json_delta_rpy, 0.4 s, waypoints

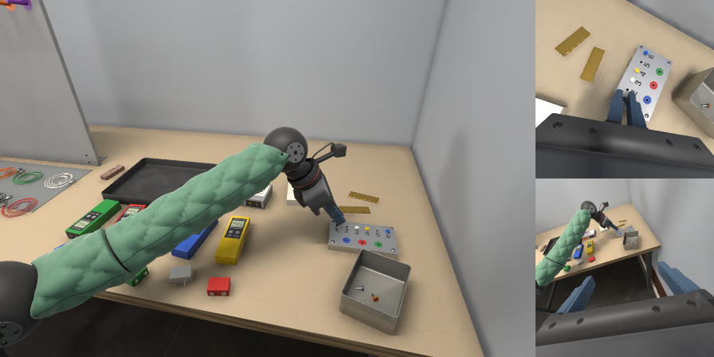R 572 -109 276, 57 66 -49, 74 -67 -2, 110. L 907 345 44, 53 -21 -82, -37 -93 0, 9. Camera 559 -88 479, 33 79 -52, 92 -40 -3

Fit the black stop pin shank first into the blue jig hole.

{"right": {"position": {"x": 0.4, "y": 0.0, "z": -0.3}}, "left": {"position": {"x": -6.1, "y": -31.6, "z": 11.6}, "rotation": {"roll": 0.0, "pitch": -0.2, "yaw": -0.4}, "grip": 0.06}}
